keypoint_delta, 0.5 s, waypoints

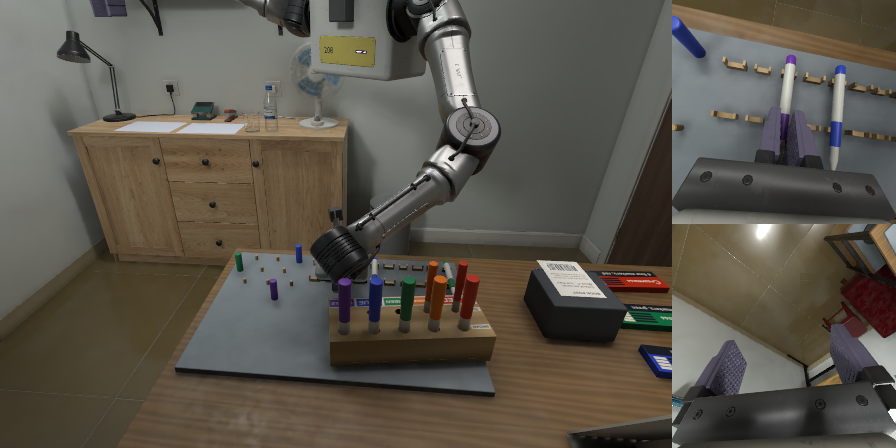R -532 -26 1027, 0 100 0, 71 0 -71, 94. L 16 458 651, 7 71 70, 100 0 -9, 11. Camera 1279, 0 47 88, 100 0 0

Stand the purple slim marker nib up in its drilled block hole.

R500500500 L501410526490556412499557409
